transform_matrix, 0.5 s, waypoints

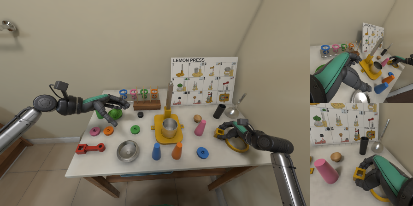R 435 -368 28, 27 41 -87, 82 -57 -1, 30, tips 14 24 124, 24 69 125, 6 70 125, -10 42 57, -22 41 51. L 458 100 188, -29 -77 -57, -94 34 2, 88, tips 16 5 125, 21 -97 126, 4 -98 126, -12 -99 122, -27 -97 106. Base. Camera 150 -7 523, 73 -7 -68, -8 -100 1
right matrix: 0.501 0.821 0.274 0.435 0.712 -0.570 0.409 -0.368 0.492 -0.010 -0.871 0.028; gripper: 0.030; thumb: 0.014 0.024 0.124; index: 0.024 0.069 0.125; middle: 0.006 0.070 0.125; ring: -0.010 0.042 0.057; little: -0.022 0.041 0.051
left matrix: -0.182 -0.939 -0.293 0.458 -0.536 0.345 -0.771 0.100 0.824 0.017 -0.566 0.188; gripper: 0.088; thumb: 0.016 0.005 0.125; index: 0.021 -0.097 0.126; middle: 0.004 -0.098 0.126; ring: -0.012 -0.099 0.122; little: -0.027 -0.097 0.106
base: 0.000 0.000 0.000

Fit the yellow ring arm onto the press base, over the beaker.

right matrix: 0.730 0.555 0.399 0.439 0.479 -0.832 0.281 -0.364 0.487 -0.014 -0.873 0.028; gripper: 0.015; thumb: 0.018 0.049 0.116; index: 0.023 0.057 0.122; middle: 0.006 0.056 0.120; little: -0.021 0.041 0.051
left little: -0.027 -0.098 0.106
